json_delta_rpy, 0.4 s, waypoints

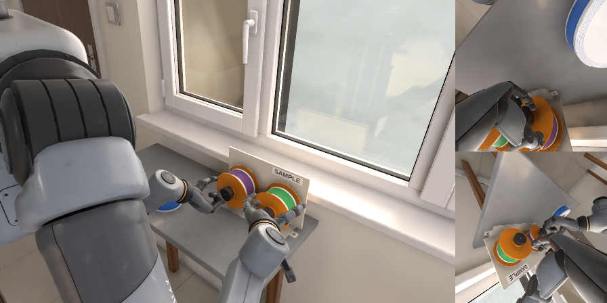R 515 -135 170, 99 16 1, -14 86 -49, 96, tips 17 -20 118, 30 112 119, 6 114 120, -19 113 117. L 517 104 89, 99 16 -1, -6 42 90, 28, tips 17 -12 123, 26 -70 124, 6 -44 75, -13 -40 67. Camera -3 -519 684, 58 65 -49, 75 -66 2

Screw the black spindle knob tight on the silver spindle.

{"right": {"position": {"x": 0.2, "y": -4.7, "z": -0.7}, "rotation": {"roll": 0.1, "pitch": 0.1, "yaw": -0.1}, "thumb": {"thumb_x": -0.1, "thumb_y": 0.0, "thumb_z": 0.0}, "index": {"index_x": 0.2, "index_y": 0.0, "index_z": 0.0}, "middle": {"middle_x": 0.0, "middle_y": 0.5, "middle_z": -0.4}, "ring": {"ring_x": 0.3, "ring_y": -0.2, "ring_z": 0.2}}, "left": {"position": {"x": 6.9, "y": -32.4, "z": -9.3}, "rotation": {"roll": 0.1, "pitch": 0.1, "yaw": -0.1}, "grip": 0.35, "thumb": {"thumb_x": 0.1, "thumb_y": 0.0, "thumb_z": 0.0}, "index": {"index_x": 1.0, "index_y": -10.6, "index_z": 0.9}, "middle": {"middle_x": 0.0, "middle_y": -0.2, "middle_z": -0.7}, "ring": {"ring_x": 0.0, "ring_y": 0.0, "ring_z": 0.1}}}
